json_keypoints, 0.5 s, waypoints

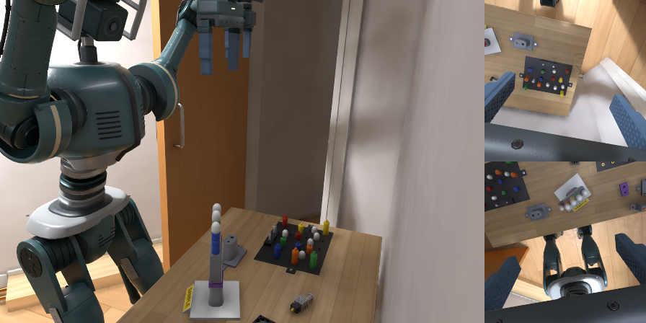R 415 -50 532, 0 0 -100, 0 -100 0, 110. L 312 279 538, 0 0 -100, 0 100 0, 110. Base. Camera 753 -748 596, -36 88 -32, 92 39 3
{"right": {"points": [415.7, -49.9, 651.9, 415.5, 15.1, 532.0, 415.4, -114.9, 531.9]}, "left": {"points": [312.1, 278.6, 658.0, 311.8, 343.6, 538.0, 311.8, 213.6, 538.0]}, "base": [0.0, 0.0, 0.000]}

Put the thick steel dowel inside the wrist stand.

{"right": {"points": [413.3, -49.9, 652.9, 413.3, 15.1, 532.9, 413.3, -114.9, 532.9]}, "left": {"points": [309.6, 278.6, 658.7, 309.7, 343.6, 538.7, 309.7, 213.6, 538.7]}, "base": [29.2, -3.4, 0.003]}
